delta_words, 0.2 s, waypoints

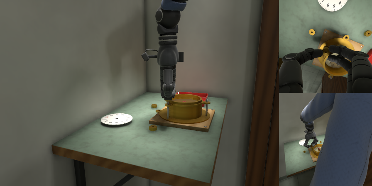R 91 186 685, 0 100 0, 12 0 99, 14, tips 0 -19 159, 15 18 160, -15 18 161. Base. Camera 279, -1 23 97, 100 3 0

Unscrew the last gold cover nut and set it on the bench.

R up 6 near 1 tipaway 0 close 14t500507496i500492496m500493496 B500501499
